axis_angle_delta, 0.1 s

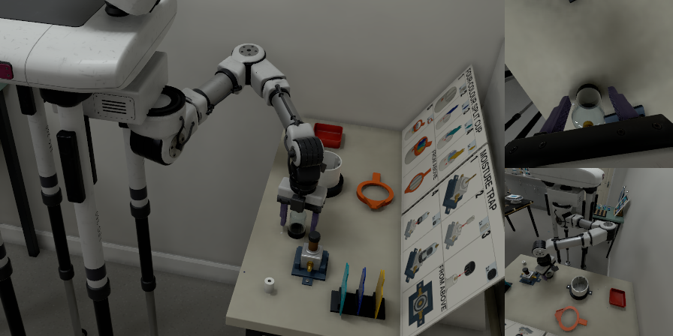R 587 26 27, 0 0 -100, 99 -17 -1, 66. Base. Camera 635 -1119 1037, -12 80 -59, 98 18 4

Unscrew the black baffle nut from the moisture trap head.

position: -0.1 0.0 0.3; rotation: 0.02 -0.92 -0.40 0.2
base: 0.0 0.0 0.0
